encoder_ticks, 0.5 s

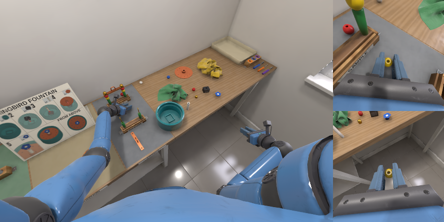R joints 61 -1 102 46 -81 112, 418 -500 94, 76 10 -65, 13 -99 0, 22. L joints 9 27 49 47 -47 113, 716 200 23, 63 -43 -64, -56 -83 0, 22. Torso joints 776. Base. Camera 101 -8 830, 56 -6 -83, -11 -99 0
2743,2037,3203,2571,1125,3321,22,2154,2361,2611,2578,1515,3330,22,776,0,0,2048

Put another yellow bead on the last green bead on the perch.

2692,2002,3258,2566,1119,3342,0,2154,2330,2744,2519,1440,3422,0,776,0,0,2048
